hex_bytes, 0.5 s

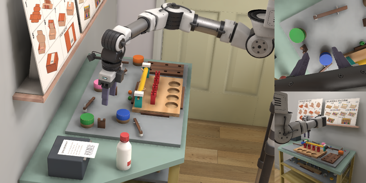R -66 845 1415, -6 100 2, 31 0 95, 63. Base. Camera 953, 2 50 87, 100 -4 0

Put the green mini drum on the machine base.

A425329AF8018488B96D3800800800
